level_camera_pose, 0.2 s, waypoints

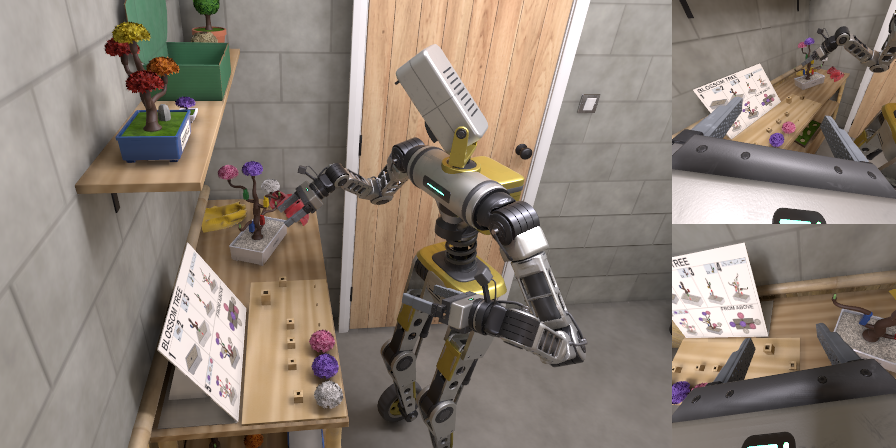R -138 761 1313, -78 58 -26, -31 0 95, 86. L 209 650 797, -71 19 67, 70 31 65, 110. Base. Camera 1034, 2 51 86, 100 -3 0
R465690578422558474469500595086 L552663449429519567570531565110 B500500500

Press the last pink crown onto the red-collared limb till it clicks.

R471698567427558463455500589086 L552662449
